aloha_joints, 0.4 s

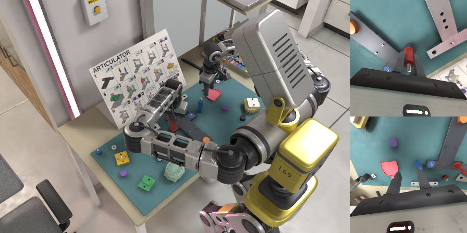R joints 89 34 -89 103 -90 91 -128, 432 -113 133, 0 -1 -100, -28 96 -1, 40. L joints 87 29 -98 98 86 -81 -169, 440 91 69, 0 0 -100, 85 53 0, 21. Torso joints 388. Base. Camera -203 657 1138, 48 -43 -77, -67 -74 -1
[1.514, 0.507, -1.707, 1.702, 1.500, -1.416, -2.946, 0.19, 1.561, 0.594, -1.559, 1.791, -1.578, 1.585, -2.226, 0.36, 0.388, 0.000, 0.000, 0.000]

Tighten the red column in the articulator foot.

[1.514, 0.507, -1.707, 1.702, 1.499, -1.416, -2.946, 0.28, 1.562, 0.594, -1.559, 1.791, -1.578, 1.585, -2.226, 0.36, 0.388, 0.000, 0.000, 0.000]
